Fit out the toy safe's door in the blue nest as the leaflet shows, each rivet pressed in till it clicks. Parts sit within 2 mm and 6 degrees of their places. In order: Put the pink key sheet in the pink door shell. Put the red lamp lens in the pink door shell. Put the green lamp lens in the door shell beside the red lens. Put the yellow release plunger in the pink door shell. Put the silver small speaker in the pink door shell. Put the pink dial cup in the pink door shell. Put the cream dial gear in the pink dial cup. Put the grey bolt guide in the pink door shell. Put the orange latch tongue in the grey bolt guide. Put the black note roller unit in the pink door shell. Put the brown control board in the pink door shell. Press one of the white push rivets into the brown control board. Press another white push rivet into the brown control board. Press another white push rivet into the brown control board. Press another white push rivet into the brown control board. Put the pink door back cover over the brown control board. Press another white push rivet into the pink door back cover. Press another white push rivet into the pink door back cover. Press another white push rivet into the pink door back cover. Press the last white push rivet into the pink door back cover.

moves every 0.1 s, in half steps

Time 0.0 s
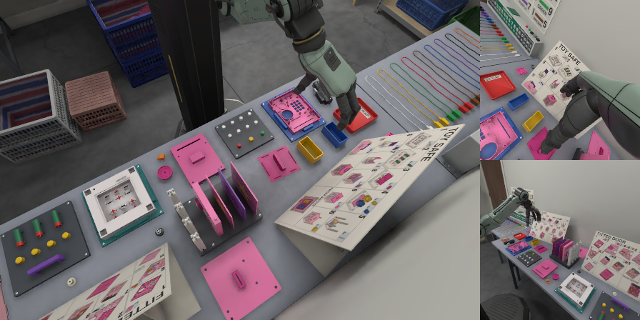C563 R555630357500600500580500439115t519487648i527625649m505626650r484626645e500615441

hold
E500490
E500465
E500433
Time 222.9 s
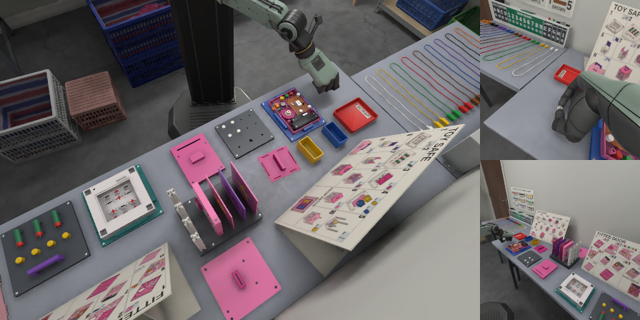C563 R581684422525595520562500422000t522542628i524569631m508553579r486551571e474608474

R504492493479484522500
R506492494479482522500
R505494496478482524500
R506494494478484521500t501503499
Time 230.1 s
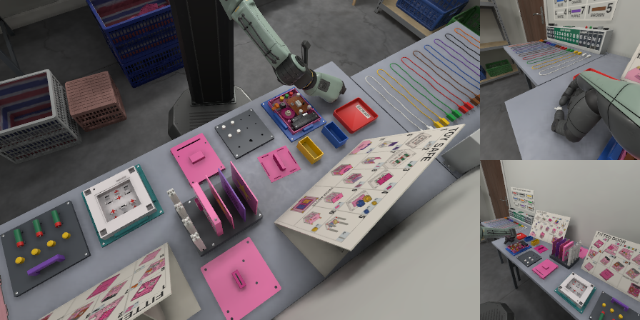C563 R585690422524582552591499459002t522542629i524573631m508552590r486548579e491604454

Ri501495500
Rt500502500i501495500
Rt500502500i501495500
Rt500499499i500500499
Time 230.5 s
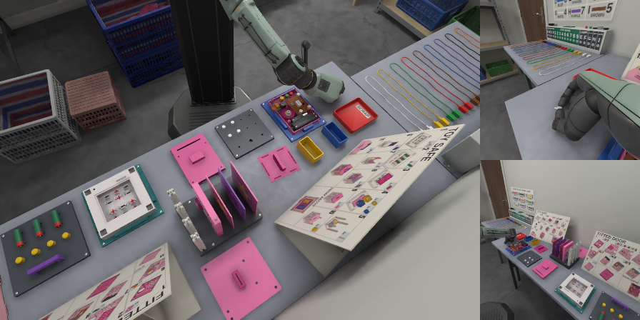C563 R585690422524582552591499459000t522544629i525569631m508552590r486548579e491604454

Rt500501498i500498498m500500498r500501499
Rt501504497i501496497m500499496r500500497
Rr500500496
Rt501506498i501495498m500500496
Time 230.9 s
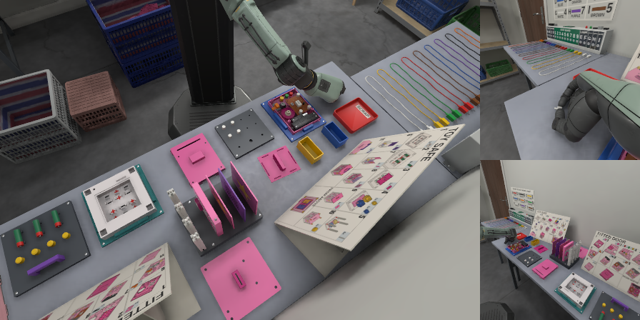C563 R586690422524582552592499460000t523543628i525569630m508551586r486548576e491604454

Rm500500496r501500497
Rm500500496r501500497
Ri500494498m500500496r500500497
Rm500500496r500501497
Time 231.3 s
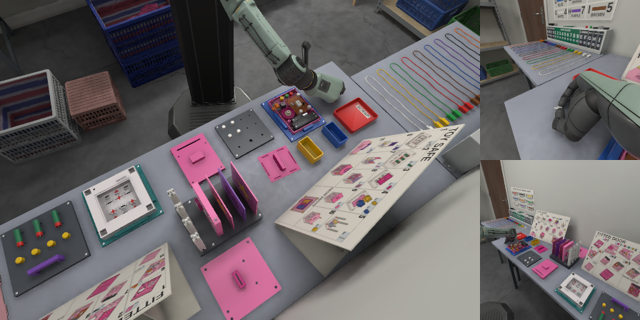C563 R586690422524582553592500460000t523544628i524569631m508552581r486549573e491603454

R496502502i501494497m500500496r500501497
R496492502
R498482503498502503500m500501498r500501497
R499480502490502505500t500504498i501495498r500501497
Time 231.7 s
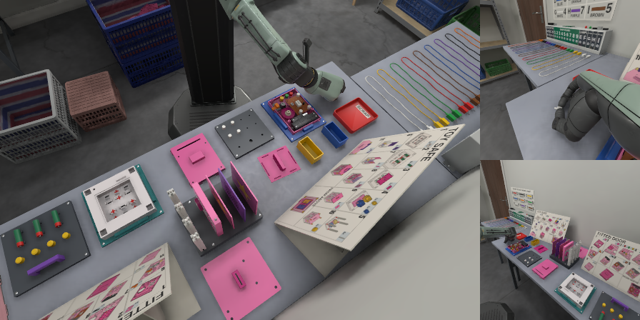C563 R585687422523583551591501459000t523544628i524568631m508552577r486550569e490604456

R499484502481504507500m500502499
R500488500475506510500t500503499i500497499m500502499r500501499
R498490499471508513500t500502499m500501501r500501501
R498490499470508514500t500503499r500500502
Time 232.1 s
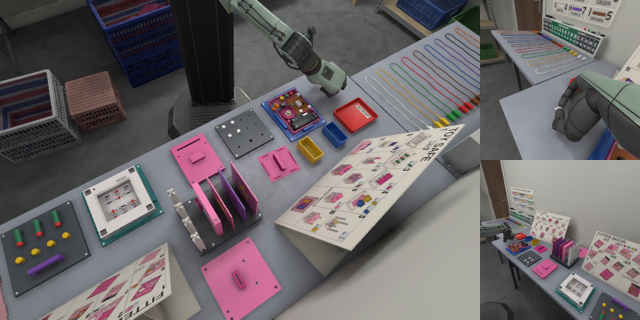C563 R585685421516593533589501454000t522543629i524568631m508554577r486551569e484606464

R500490500469506516500i501496498r500500501
R500492500469506516500t501504498
R500496500469508516500t501505498i501495497m500500499r500500499
R500496500469508516500t501505497
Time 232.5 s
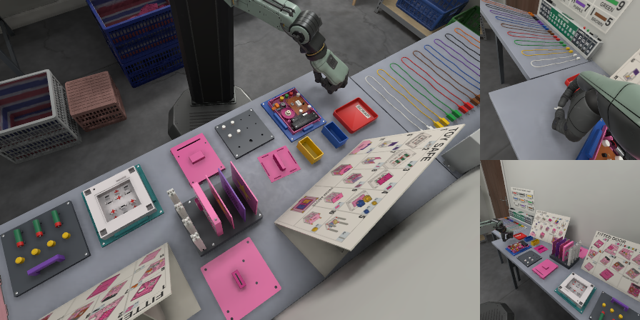C563 R584684420505599510586501449000t522543629i525568631m508554577r486551569e481607469

R500496500471506517500t501506497i501494497r500501498
R498498499471506517500m500500499
R501498498471508517500
R501500498470508519500
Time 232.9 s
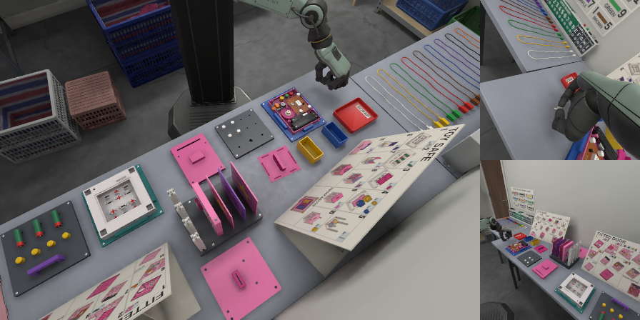C563 R583683419491599488583500444000t523543629i525568631m508554576r486552567e482607471

R501500498471506520500
R501498498471506520500
R501500498471508520500
R501500498471508520500
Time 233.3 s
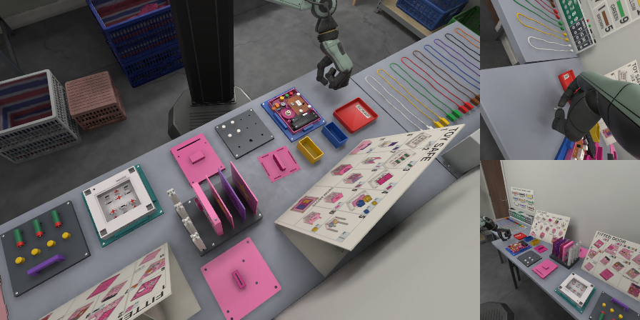C563 R583683417475591468579500439000t523543629i525568631m508554576r486552567e489606471

R501500498473506521500
R501502498473506521500
R501502498472508523500
R501502498472508523500
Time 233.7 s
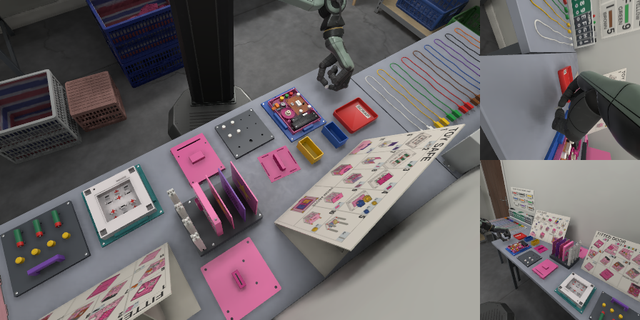C563 R582682416459577452576500435000t523543629i525568631m508554576r486552567e500604472

R501502498475506522500
R499502497479506520500
R501502498483506516500
R501504498488504512500
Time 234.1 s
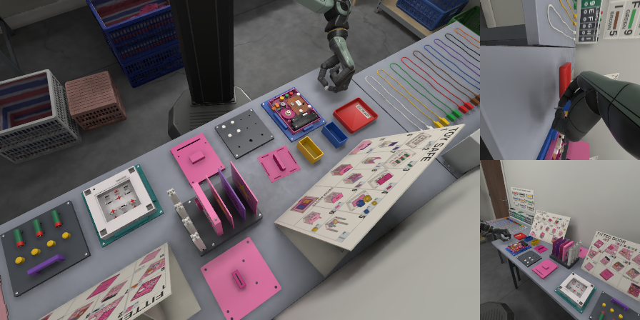C563 R582682415447562443573500432000t523543629i525568631m508554576r486552567e514598472

R501502498493502507500
Rt500505498
Rt500503499i501496498
R497502501500500500500t500502499i501497498m500500501r500499501
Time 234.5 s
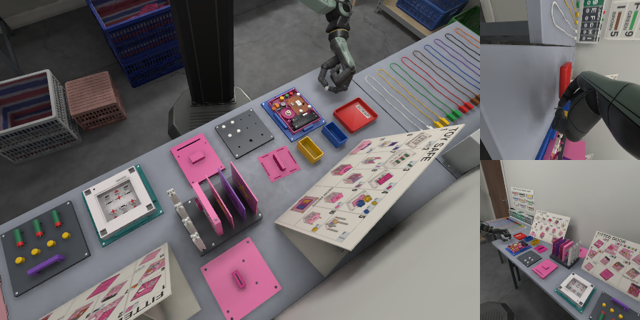C563 R582682415445560442573500431000t522543629i525568631m508554576r486552567e519596472

Rm500499502r500499502
R500500500m500499503r500499503
R500496500
R500488500
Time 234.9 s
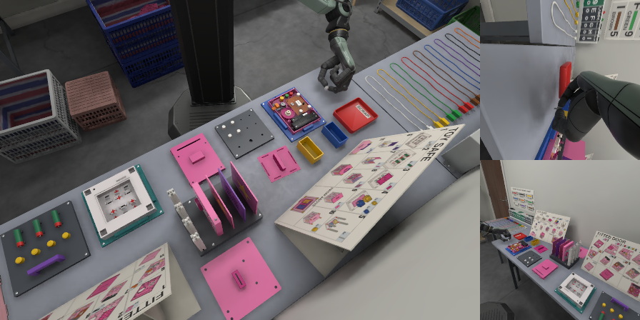C563 R582682415445560442573500431000t522543629i525568631m508553579r486551570e519596473

R497478498
R491464492
R478456482
R455462463m500500501
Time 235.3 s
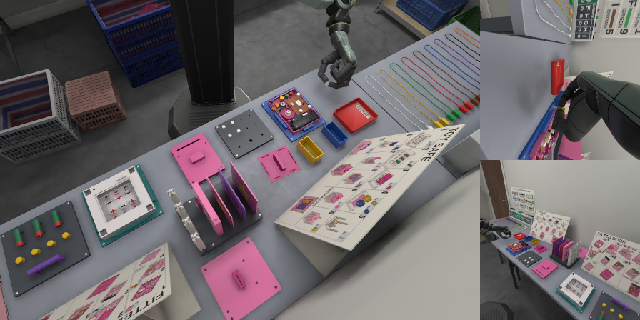C563 R578674412445560442573500431000t522543629i525568631m508553579r486551570e510600472

R430472445t500504498m500501500
R419486436i500496498m500501498r500500499
R419496434t500505498i500495497r500501498
R419500434t501506498m500500498
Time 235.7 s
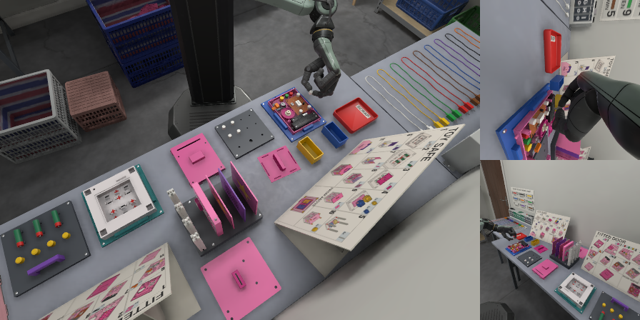C563 R561671398445560442572500431000t522543629i524568631m508554577r486551569e491606471

R419500434496498502500i501494497m500500498
R418500435r500500499
R419498436t501506497
R420498435
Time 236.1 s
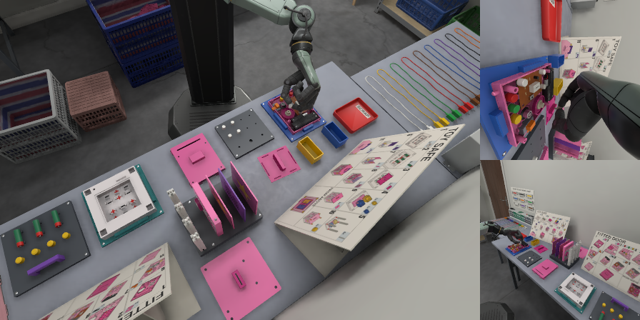C563 R542671384445560441573500432000t522543629i524568631m508554576r486552568e477608473

R419500434
R418500435
R419502436
R419508436
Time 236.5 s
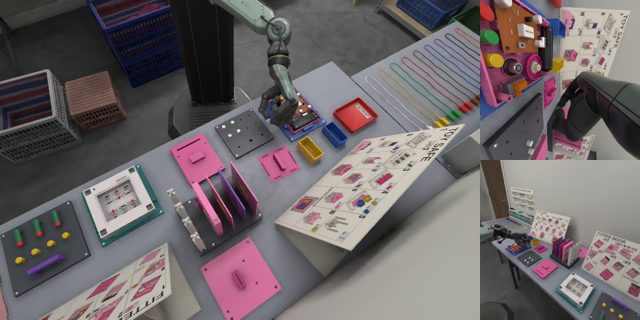C563 R524671370445560441573500432000t522543629i524568631m508554576r486552568e470608476

R427514439
R446528455
R467538473
R486534489
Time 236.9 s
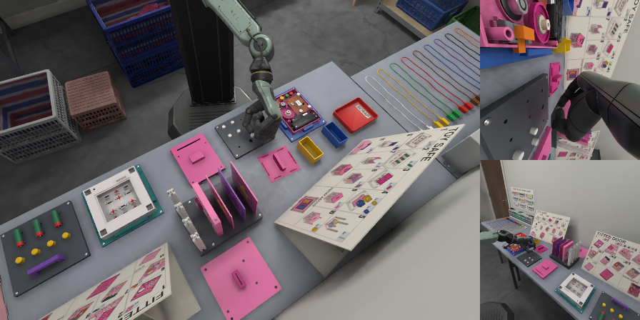C563 R513678361445559441573500432000t522543629i524568631m508554576r486552568e470608476

R497522498
Rt500505498i501495497
Rt500503499i500497498
R500500500t500502499m500500502r500499501
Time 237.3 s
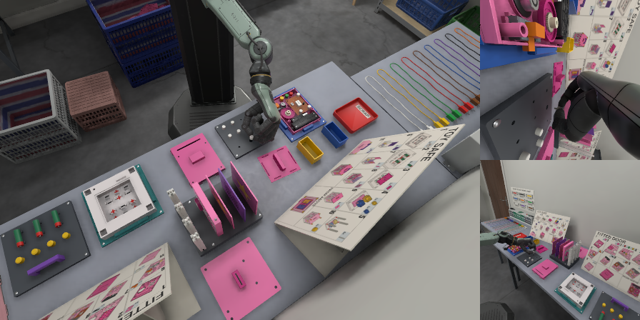C563 R513679361445559441573500432000t522543629i524568631m508554576r486552568e471608475

Rm500499503r500499502
R500502500r500499503
R499504502m500500502
R496506502
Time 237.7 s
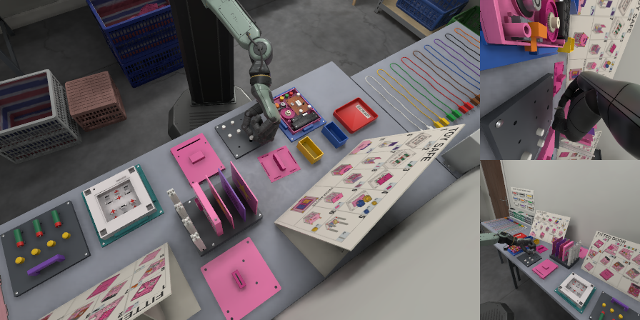C563 R513680362445559441573500432000t522543629i524568631m508553579r487550571e471608475

R496510502
R496514502500502500500
R499514502
R500512500
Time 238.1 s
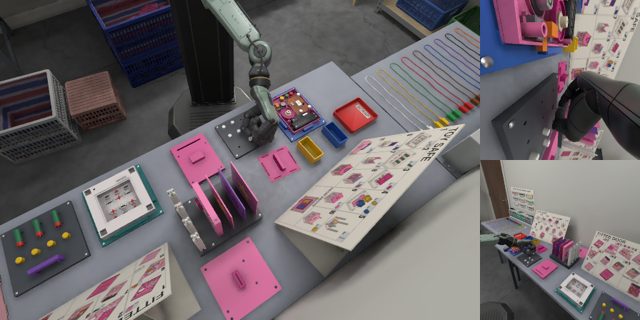C563 R512683362444559441573500431000t522543629i524568631m508553579r487550571e471608475

R500512500
R500510500
R500506500
R500506500
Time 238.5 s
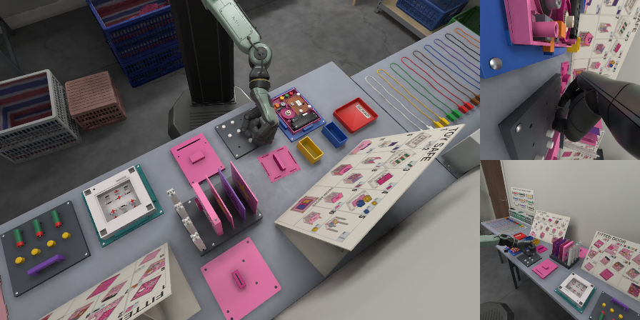C563 R512685362444559441573500431000t522543629i524568631m508553579r487550571e472608474

hold
hold
Ri500498499
Rt500501500i500499500
Rt500499500i500501500
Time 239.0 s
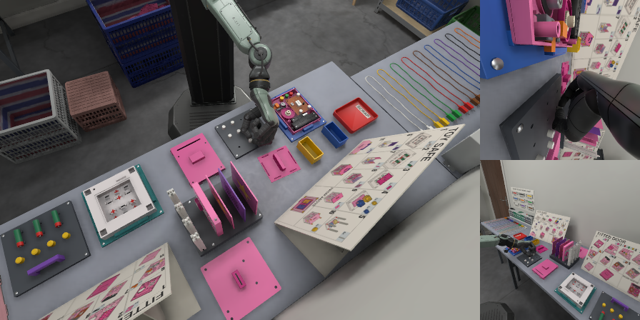C563 R512685362444559441573500431000t522543629i524568630m508553579r487550571e472608474

hold
Rt500498500i500501500
Ri500502500
Rt500497500i499504500
